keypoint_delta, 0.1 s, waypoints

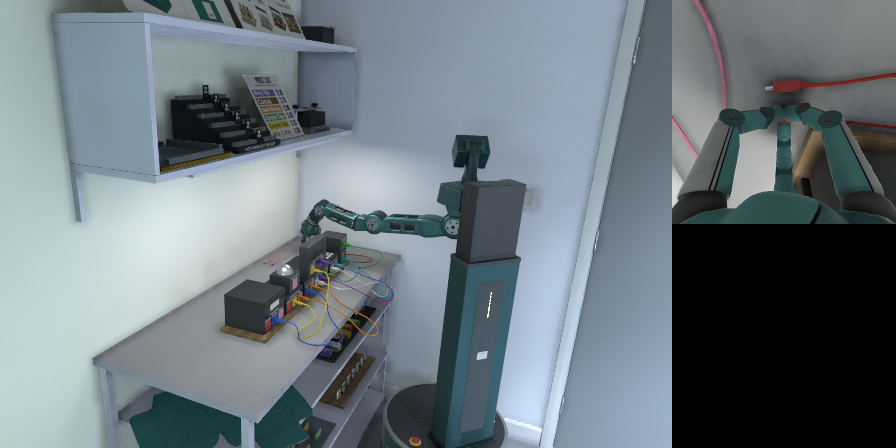R -91 817 2163, 0 100 0, 74 0 -67, 6, tips 0 -9 149, 7 4 150, -14 8 152. Base. Camera 1671, 1 30 95, 100 -4 0

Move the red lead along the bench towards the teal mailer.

R500500500504500496496500504t500511495i482490487m522487486 B500500501
